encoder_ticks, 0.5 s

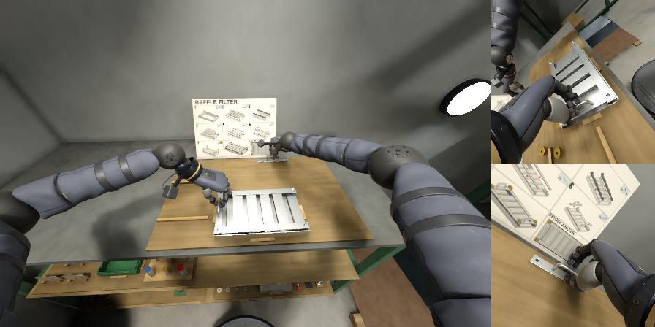R joints 90 19 -113 57 57 -35 62, 782 -142 904, 21 1 -98, 98 4 21, 20, tips 15 29 124, 24 64 125, 6 64 125, -10 40 66, -21 39 60. L joints 76 47 -80 110 97 -60 -28, 463 87 947, 1 1 -100, -7 100 1, 3, tips 15 -38 124, 24 -55 125, 6 -56 125, -10 -42 56, -22 -42 51. Torso joints 681. Base. Camera 135 0 1401, 76 0 -65, -1 -100 0
3066,2269,765,2693,2701,1648,2757,20,15,29,124,24,64,125,6,64,125,-10,40,66,-21,39,60,2916,2585,1143,3298,3152,1364,1726,3,15,-38,124,24,-55,125,6,-56,125,-10,-42,56,-22,-42,51,681,0,0,2048

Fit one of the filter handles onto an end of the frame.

3067,2269,765,2694,2701,1648,2758,9,15,34,124,24,57,126,6,58,125,-10,40,66,-21,39,60,2918,2585,1145,3298,3154,1362,1726,4,15,-36,125,24,-57,126,6,-58,125,-10,-41,56,-21,-42,51,681,0,0,2048
